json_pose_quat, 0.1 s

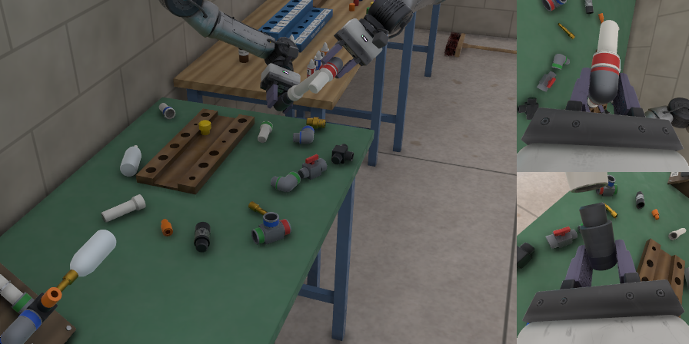R 247 -258 981, 80 -44 -41, -23 -86 46, 35. L 443 -223 1152, -2 -81 -58, -52 -49 70, 34. Base. Camera 1594 -946 1730, -77 35 -53, 43 90 -3
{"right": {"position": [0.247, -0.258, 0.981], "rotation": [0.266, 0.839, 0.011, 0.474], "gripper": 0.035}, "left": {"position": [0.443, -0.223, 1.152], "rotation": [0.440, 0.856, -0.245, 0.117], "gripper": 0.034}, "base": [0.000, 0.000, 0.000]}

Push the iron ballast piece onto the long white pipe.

{"right": {"position": [0.249, -0.258, 0.984], "rotation": [0.266, 0.839, 0.010, 0.475], "gripper": 0.000}, "left": {"position": [0.444, -0.223, 1.152], "rotation": [0.441, 0.856, -0.244, 0.117], "gripper": 0.000}}
